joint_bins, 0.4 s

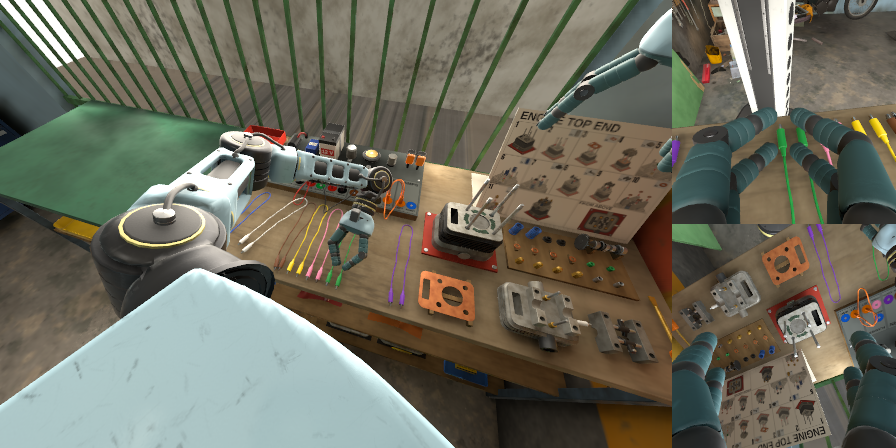R joints 126 -12 -126 23 -38 107 121, 548 -25 1228, 0 0 -100, 0 100 0, 112, tips 19 -66 131, 19 66 131, -19 66 131, -19 -66 131. L joints 65 49 -91 85 -57 106 144, 308 215 884, -83 -25 -50, -29 96 0, 10, tips 19 13 131, 19 -14 131, -19 -14 131, -19 13 131. Torso joints 709. Base. Head 43 54. Camera 108 51 1399, 43 40 -81, 68 -74 0

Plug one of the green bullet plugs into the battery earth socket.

128 129 128 130 128 127 129 255 128 128 128 128 128 128 128 128 128 128 128 128 125 89 98 73 141 150 92 24 128 128 128 128 128 128 128 128 128 128 128 128 129 128 128 128 128 128
